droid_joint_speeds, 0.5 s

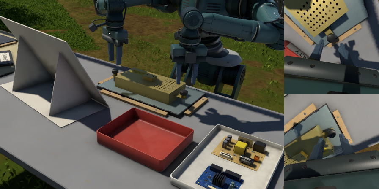R joints 80 32 -72 87 -100 102 70, 514 -152 105, 0 0 -100, -30 -95 0, 41. L joints 81 32 -74 86 -98 101 -87, 515 159 105, -1 1 -100, -65 76 1, 41. Torso joints 374. Base. Camera 1392 586 520, -74 -51 -44, -58 81 3

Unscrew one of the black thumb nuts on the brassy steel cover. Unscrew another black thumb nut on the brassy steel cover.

[-0.07, -0.02, 0.11, 0.01, -0.06, 0.05, 1.98, 0.62, 0.05, 0.01, -0.07, 0.01, 0.03, -0.03, -1.61, 0.63, 0.000, 0.000, 0.000, 0.000]
